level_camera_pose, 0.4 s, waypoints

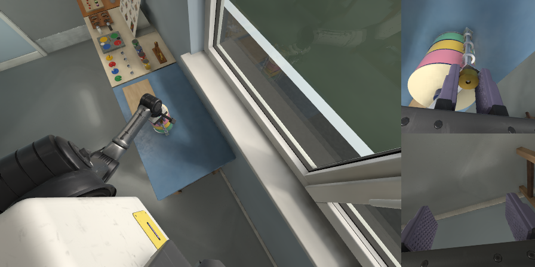R -247 836 -445, 0 100 0, -32 0 95, 94. L -222 797 385, 0 100 0, -63 0 -77, 25. Base. Head 46 69. Camera 1002, 0 93 36, 100 0 0
R438709139500600500468500595094 L445699346500600500437500423025 B500500500 E500500

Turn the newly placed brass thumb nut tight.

L445699346500600500417500444021
